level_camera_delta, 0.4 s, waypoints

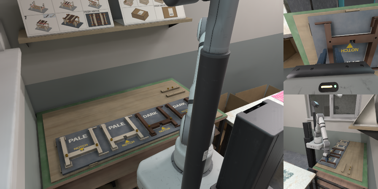R 341 698 1036, 0 100 0, -89 0 -46, 27. Base. Camera 751, -1 51 86, 100 1 0

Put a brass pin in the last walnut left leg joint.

R424483626500500500496 B500500500
